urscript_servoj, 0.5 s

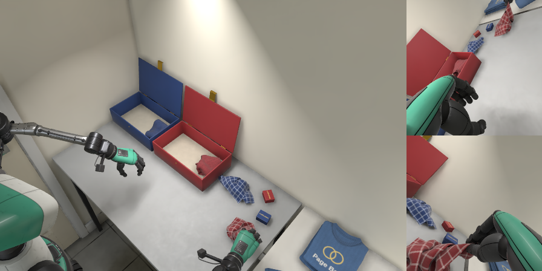R joints 66 76 -82 98 -42 -19 125, 630 -361 112, 66 9 -75, 74 10 66, 0, tips 15 40 125, 22 49 125, 4 47 126, -13 47 122, -27 49 109. L joints 127 58 -123 117 84 -42 26, 503 144 165, 0 1 -100, -81 59 0, 41, tips 15 -19 124, 21 -75 126, 4 -75 126, -12 -75 121, -28 -77 109. Torso joints 226. Base. Camera 135 -602 1205, 50 47 -73, 67 -74 -1
servoj([1.1545, 1.3310, -1.4236, 1.7177, -0.7289, -0.3250, 2.1834]) # right
rq_move(255) # right
set_thumb([0.015, 0.040, 0.125]) # right
set_index([0.022, 0.049, 0.125]) # right
set_middle([0.004, 0.047, 0.126]) # right
set_ring([-0.013, 0.047, 0.122]) # right
set_little([-0.027, 0.049, 0.109]) # right
servoj([2.2239, 1.0140, -2.1495, 2.0459, 1.4603, -0.7341, 0.4510]) # left
rq_move(147) # left
set_thumb([0.015, -0.019, 0.124]) # left
set_index([0.021, -0.075, 0.126]) # left
set_middle([0.004, -0.075, 0.126]) # left
set_ring([-0.012, -0.075, 0.121]) # left
set_little([-0.028, -0.077, 0.109]) # left
set_torso([0.226])
set_base([0.000, 0.000, 0.0000])

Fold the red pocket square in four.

servoj([1.4744, 1.3951, -1.6189, 1.8494, -0.0138, -0.3298, 1.5545]) # right
set_thumb([0.018, 0.064, 0.116]) # right
set_index([0.020, 0.037, 0.121]) # right
set_middle([0.005, 0.041, 0.123]) # right
set_ring([-0.013, 0.048, 0.122]) # right
rq_move(148) # left
set_thumb([0.015, -0.020, 0.124]) # left
set_little([-0.028, -0.077, 0.110]) # left
